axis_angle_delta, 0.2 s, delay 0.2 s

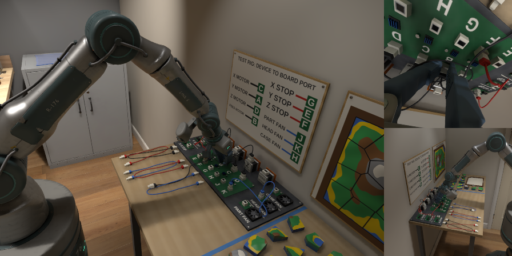R 640 300 38, 35 29 -89, -60 80 2, 15. Base. Camera 431 -500 628, 9 87 -49, 100 -8 5

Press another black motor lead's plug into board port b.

position: 0.0 0.0 0.1; rotation: -0.58 0.81 -0.01 0.6; gripper: 0.0
base: 0.0 0.0 0.0
